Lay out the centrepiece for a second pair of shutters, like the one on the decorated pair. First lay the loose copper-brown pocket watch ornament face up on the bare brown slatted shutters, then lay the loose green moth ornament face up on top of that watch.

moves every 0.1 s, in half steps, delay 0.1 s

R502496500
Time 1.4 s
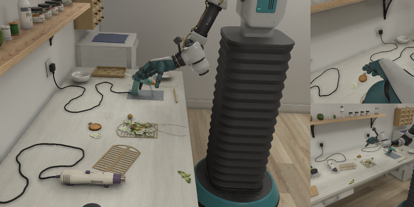C527 R495622546447566446426496568096t515488623i521606624m504606625r487607622l472604602e550615630

Rm500498500
Ri498500500m500481499r500489501l500498501
Ri496500500m500456485r500458494l502476507
Ri495500500m502445462r502437467l506446496
Rm502459456r503449447l507439468
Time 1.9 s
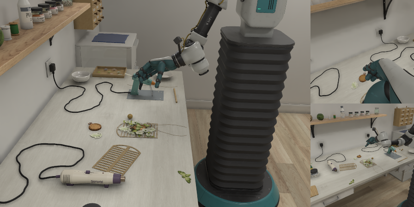C527 R495622546447566446426496568086t515488623i518605624m504572617r487577620l473589608e550615630

Ri498500500m502482469r502477457l505461455
Rl501489465
Rm500499494r500500496l500501484
Rm500500495r500500498
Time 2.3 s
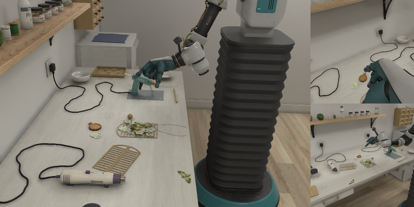C527 R495622546447566446426496568072t515488623i516605624m506543578r490540571l478538564e550615630

R502502500r500501495l501501497
R502514500r500501496e496514503
R502528500r500500498e496530503
R502546502r500500499e496544503
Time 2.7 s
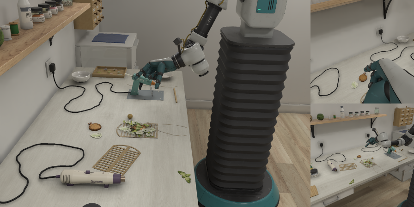C527 R495625546447566446426496568072t515488623i515605624m506543574r490540567l479540560e550615630

R502552500e498548502
R502550500e498546502
R504542499e496544501
R502536500e494542501
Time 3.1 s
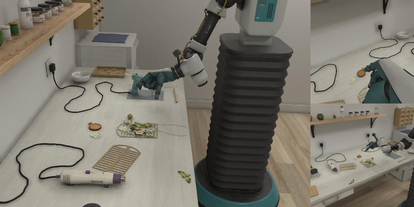C527 R495636546447566446426496568072t515488623i515605624m506543574r490540566l479540560e550625631

R502536500e492542499
R502538500e492542501
R502538500e494542501
R502536500e492540501
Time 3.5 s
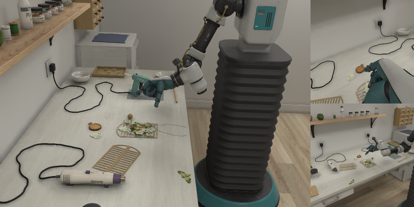C527 R495645546447566446426496568072t515488623i515605624m506543574r490540566l479540560e550634631

R502536500e492540501
R502530500e490540499
R502516500e488532498
hold
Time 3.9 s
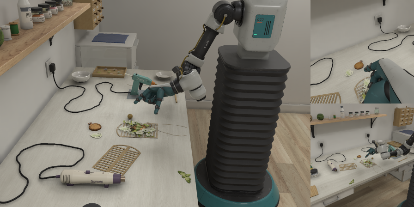C527 R495652546447566446426496568072t515488623i515605624m506543574r490540566l479540560e549642630

hold
hold
hold
hold
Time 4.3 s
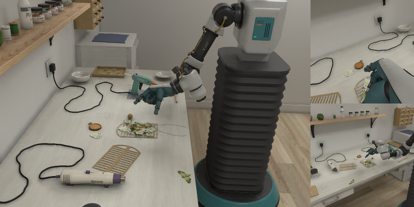C527 R495652546447566446426496568072t515488623i515605624m506543574r490540566l479540560e548644630

R467496510512494498500t500510501i500490501
R434496521526488499500t500512501i500489501
R411496528541480505500t500513501i500487500
R411502528552474511500t500510497i499487490
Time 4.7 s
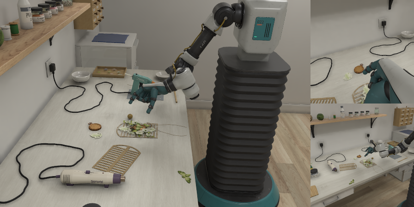C527 R486652549450572451423489563056t515498624i516595625m506543574r490540566l479540560e539640633

R413506528555468521500t500511490i500486484
R421510525552464527500t501513483i501489484
R424514524550460530500i502490492
R424518524548458530500t500511491i501491497
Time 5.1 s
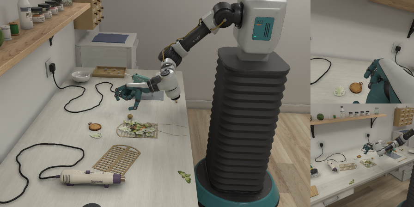C527 R468654555448579468416457533032t516513612i516578609m506543574r490540566l479540560e525627640

R426524524548458528500t499503498i500498499
R426528524548456526500t500511497i501492497m500500498r500500498l500500498
R428530523551456518500t501503499i500498500m500500501r501500500l500499500
R432530521551456503500m500500501r500500501
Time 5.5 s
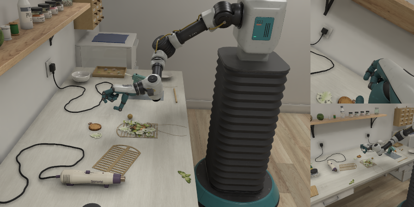C527 R452660560441578479422438489018t516523606i517569606m506543573r490540565l479540559e516615648

R438530518551460485500t501499501r500500501l500500501
R446528515547466472500t500503499i501496499m500500499
R457522510538474469500t501511497i502488496m500500497r500500497l500500498
R469516506528480470500t500501500i500501500m501500500r499500500l501500500
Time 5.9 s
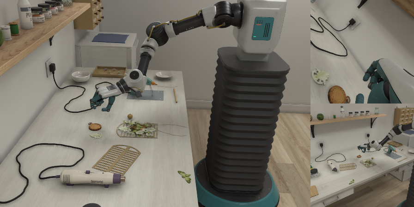C527 R440667564454589494425458449015t517525606i518567607m506543574r490540566l479539560e508599647

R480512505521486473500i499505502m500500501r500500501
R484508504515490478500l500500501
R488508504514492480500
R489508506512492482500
